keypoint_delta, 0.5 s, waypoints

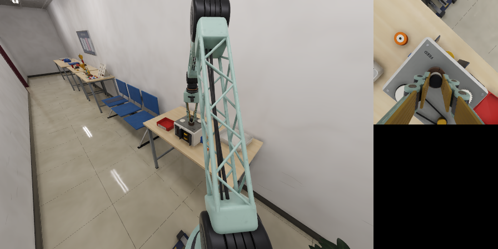R 40 575 934, 0 100 0, -98 0 17, 28. Camera 806, 0 56 83, 100 0 0

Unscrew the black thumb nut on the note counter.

R499499500486500532518500471
